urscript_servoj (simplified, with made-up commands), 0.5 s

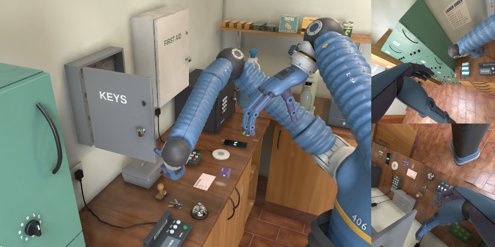R joints -41 142 44 108 -79 104 112, 635 -407 413, 24 -92 -30, -43 17 -88, 45, tips 15 -3 142, 15 81 142, 6 34 80, -9 31 71. L joints 126 18 -64 104 96 -115 87, 434 -69 695, 0 0 -100, -100 0 0, 116, tips 15 27 139, 23 -111 142, 6 -111 142, -11 -111 137. Torso joints 476. Camera 883 561 1092, -29 -83 -47, -94 33 -1
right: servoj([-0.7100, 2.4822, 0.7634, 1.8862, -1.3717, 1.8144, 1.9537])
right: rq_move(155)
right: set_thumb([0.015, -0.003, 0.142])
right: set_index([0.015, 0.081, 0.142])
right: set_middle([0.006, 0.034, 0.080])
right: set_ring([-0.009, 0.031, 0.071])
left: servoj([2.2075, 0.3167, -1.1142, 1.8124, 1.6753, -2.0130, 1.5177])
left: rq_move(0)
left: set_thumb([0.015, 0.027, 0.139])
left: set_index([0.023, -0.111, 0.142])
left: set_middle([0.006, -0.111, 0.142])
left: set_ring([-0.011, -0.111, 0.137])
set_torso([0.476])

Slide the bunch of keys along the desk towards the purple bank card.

right: servoj([-0.7081, 2.4340, 0.8041, 2.1071, -1.3978, 1.7541, 1.7672])
right: rq_move(190)
right: set_thumb([0.015, 0.008, 0.143])
right: set_index([0.015, 0.073, 0.142])
right: set_middle([0.007, 0.035, 0.081])
left: servoj([2.2066, 0.3168, -1.1148, 1.8131, 1.6745, -2.0126, 1.5176])
